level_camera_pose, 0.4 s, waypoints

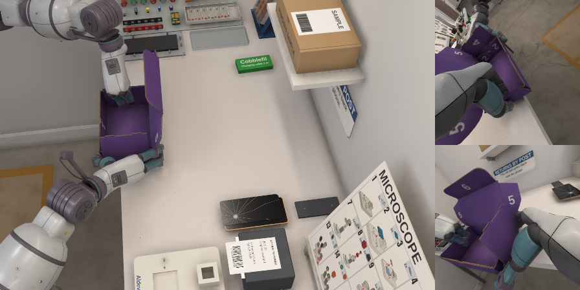R -234 1098 779, -9 58 81, 99 -3 13, 119, tips 19 -25 145, 29 144 144, 7 133 153. L -260 1094 982, 15 95 27, -19 -24 95, 2, tips 22 -42 152, 24 -73 154, 9 -55 82. Base. Camera 1132, 0 81 59, 100 0 0
R441774445491558581599497513119t500500500i500500500m500500500 L435773496515595527481476595002t500500500i500500500m500500500 B500500500

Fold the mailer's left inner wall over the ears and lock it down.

R441774445491557581599497513119t500501500 L435773496517597515483488598000t503476492i504522491m500500498
